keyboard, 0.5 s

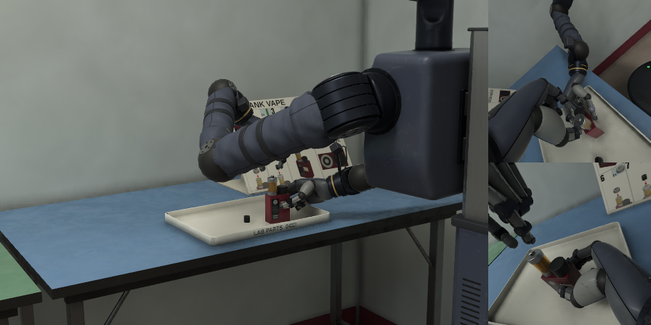R 87 481 1754, -82 43 -38, -42 0 91, 23, tips 16 27 124, 24 65 126, 6 65 125, -10 43 56, -22 42 51. L 63 375 1743, 9 99 -6, -94 6 -33, 20, tips 15 -23 125, 15 -71 125, 7 -43 74, -10 -40 66, -22 -39 59. Base. Camera 532, 0 21 98, 100 2 0

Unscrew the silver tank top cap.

R> x15 L> d2 f27 s1 i4 e17 j4
